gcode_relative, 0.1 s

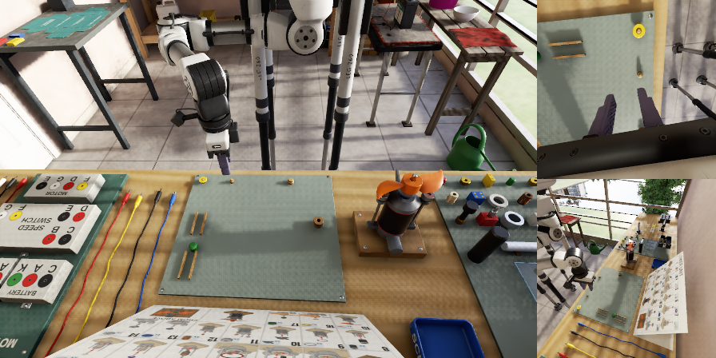R 590 -196 101, 0 0 -100, -99 -15 0, 33. Base. Camera 1071 -28 582, -67 -9 -74, -7 100 -6

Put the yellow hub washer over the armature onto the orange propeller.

G91 G1 X-6.8 Y-20.2 Z-10.0 A0.1 B-0.1 C0.7 S33.0
